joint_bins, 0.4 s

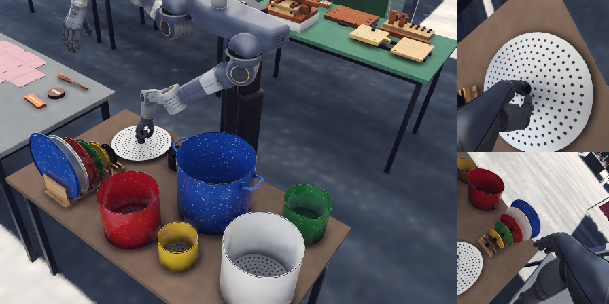R joints 88 97 -65 91 112 -89 -26, 403 -404 521, -12 -8 -99, 81 57 -14, 96, tips 15 -12 123, 21 106 124, 4 106 125, -13 107 122, -28 104 102. L joints -51 56 -95 37 61 -57 39, 217 -230 43, -18 47 -87, -47 73 49, 28, tips 23 -76 100, 24 -126 114, 4 -111 124, -10 -38 59, -21 -37 54. Torso joints 670. Base. Camera 1007 1223 1345, -50 -58 -64, -78 62 5

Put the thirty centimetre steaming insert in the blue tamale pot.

128 129 129 128 128 127 129 255 128 128 128 128 128 128 128 128 128 128 128 128 128 128 128 129 129 128 131 127 127 129 60 128 128 128 128 131 130 128 130 130 128 128 128 128 128 128 128 128 128 128
